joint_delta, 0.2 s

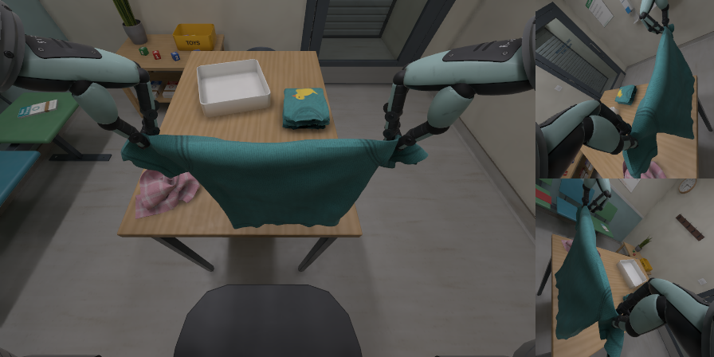R joints 93 85 -32 141 136 -99 82, 327 -151 1143, 0 0 -100, 82 57 0, 0, tips 13 29 105, 18 39 105, 3 39 106. L joints 82 66 -14 140 146 -128 103, 329 145 1144, 0 1 -100, -82 57 1, 0, tips 13 -31 105, 18 -42 105, 3 -40 105. Torso joints 210. Base. Head 0 48. Camera 155 0 1318, 54 0 -84, 0 -100 0

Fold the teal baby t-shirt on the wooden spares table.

R500500500500500500499500t505536480i496478486m501487491 Lt505462477i495526485m501512493
